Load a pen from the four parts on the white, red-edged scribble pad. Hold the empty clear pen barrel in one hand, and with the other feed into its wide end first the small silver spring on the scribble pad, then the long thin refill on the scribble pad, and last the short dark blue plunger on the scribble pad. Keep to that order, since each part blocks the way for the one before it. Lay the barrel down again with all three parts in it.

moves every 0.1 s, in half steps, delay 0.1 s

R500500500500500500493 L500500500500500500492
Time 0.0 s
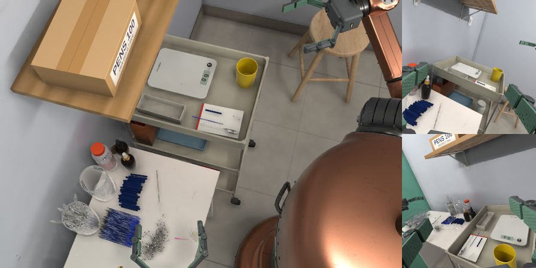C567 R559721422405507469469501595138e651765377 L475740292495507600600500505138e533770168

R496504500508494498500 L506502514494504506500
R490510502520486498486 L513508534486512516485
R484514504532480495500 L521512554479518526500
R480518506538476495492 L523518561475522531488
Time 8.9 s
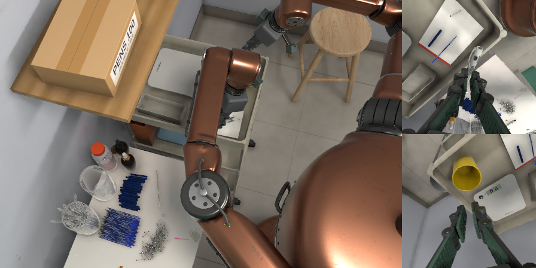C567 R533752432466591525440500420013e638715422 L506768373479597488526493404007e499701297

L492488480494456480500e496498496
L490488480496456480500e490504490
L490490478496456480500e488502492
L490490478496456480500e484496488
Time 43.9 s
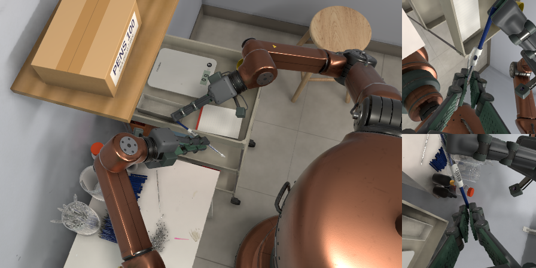C567 R478750371414542471478419446004e612757411 L494754350569564533549425544007e474732248

hold
R500500500
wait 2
R504500496
R510500492
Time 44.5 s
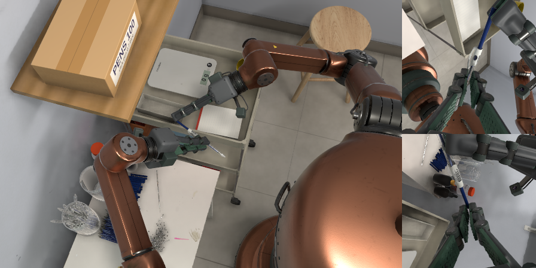C567 R478751371414543471478419446004e612757411 L494754350569564533549425544007e474732248

R514502490
R514502490
hold
hold
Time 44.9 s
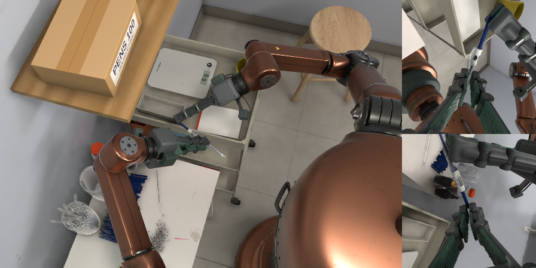C567 R480751370414543471478419446004e614757410 L494754350569564533549425544007e474732248

hold
hold
R502500498
R504500498
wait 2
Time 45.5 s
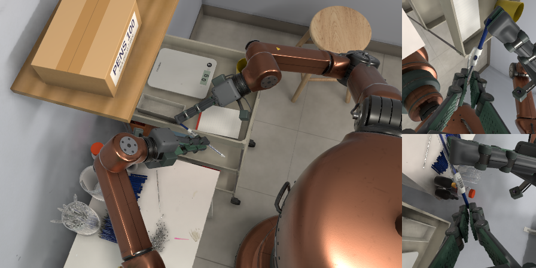C567 R481751369414543471478419446004e615757410 L494754350569564533549425544007e474732248

hold
hold
R508502494
R514502490
R518504488
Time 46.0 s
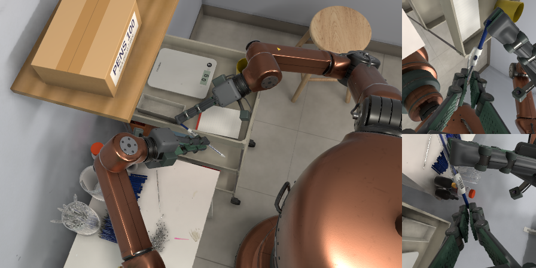C567 R481751369414543471478419446004e616757410 L494754350569564533549425544007e474732248

R518502488e514508490
R514502490
hold
hold
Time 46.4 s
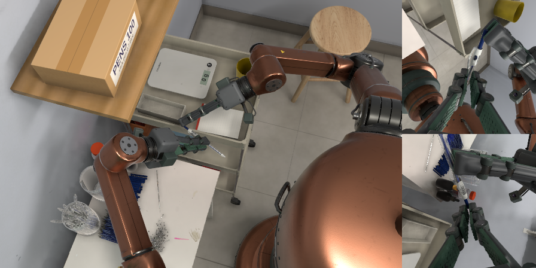C567 R484752367414542471478419446004e618758408 L494754350569564533549425544007e474732248

hold
R504500496
R508502494
R512502492
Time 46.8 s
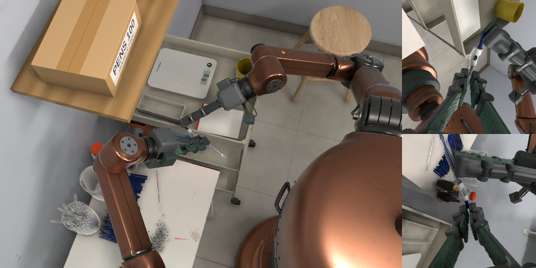C567 R484752367414543471478419446004e618758408 L494754350569564533549425544007e474732248

R512502492
hold
hold
hold
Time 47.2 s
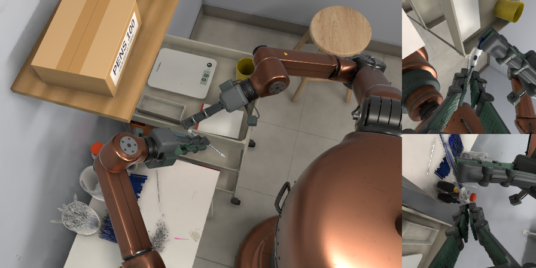C567 R486752366414543471478419446004e619758407 L494754350569564533549425544007e474732248

R500500500500500500510
R500500500500500500509
hold
hold
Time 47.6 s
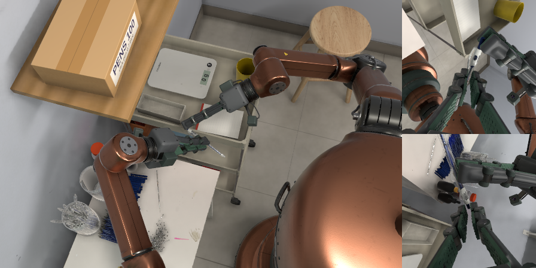C567 R486752366414543471478419446015e619758407 L494754350569564533549425544007e474732248

hold
hold
R500490512
R499480528
R503472550504500496500
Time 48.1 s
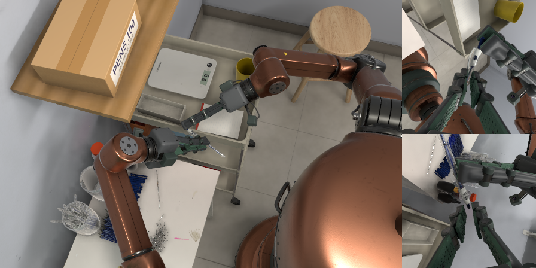C567 R486752366414543471478419446015e619757408 L494754350569564533549425544007e474732248

R509470566508502492500
R530480579516502484500
R550492587522504478500
R568502591527504471500e545412539
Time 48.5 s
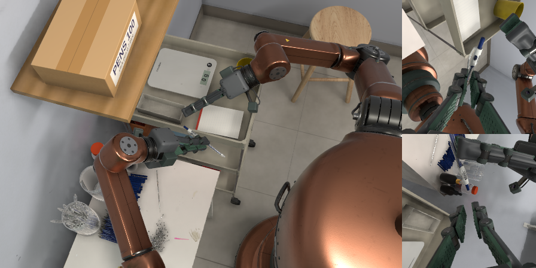C567 R488748378417549474473423442015e622747415 L494754350569564533549425544007e474732248

R574506592529504469500e547410533 L502500500500502500500
R574508592531504467500e541412529 L504502504502512506500
R574508592531504465500e537410527 L506506510504526512500
R576510594533504465500e532416521 L508508516504536518500
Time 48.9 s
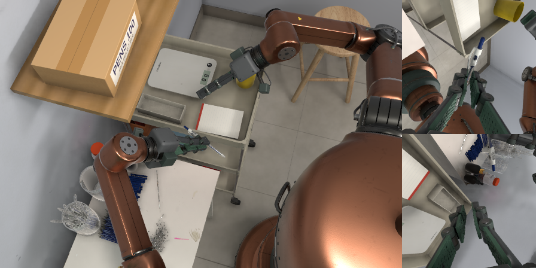C567 R500749393426566485459439432015e630733420 L494755350570565531551425542007e474731250

R578510594533504465500 L510508518504542520500
R578510594533504465500 L510508518504544522500
R576508594531504465500 L510508516506544522500
R576508594531504465500 L510508516506544522500
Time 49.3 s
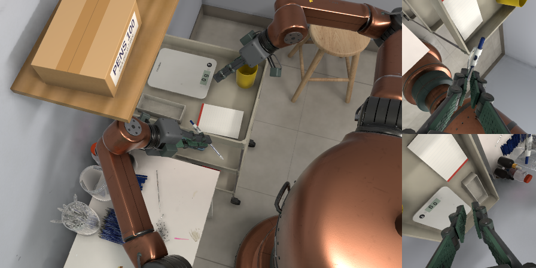C567 R513750408440580500448461424015e635721422 L496756353568571517567430526007e476723262

R576508594531504465500 L510510516506544522500
R574508590531504467500 L510508518504544522500
R568506583529504469500 L508510518504544522500
R558504569525504473500 L510508518506544522500
